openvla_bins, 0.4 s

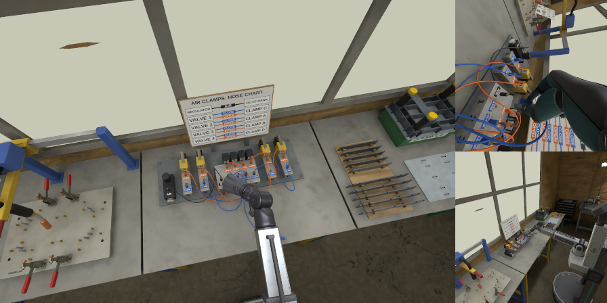R 18 136 1028, 3 -22 97, -99 -14 0, 0, tips 19 39 122, 16 61 122, 7 33 70, -8 29 64, -17 31 57. Base. Camera 1165, -2 -47 -88

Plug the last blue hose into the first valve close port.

139 111 169 144 135 108 0 128 128 128 128 128 128 128 128 128 128 128 128 128 128 128 128 128 128
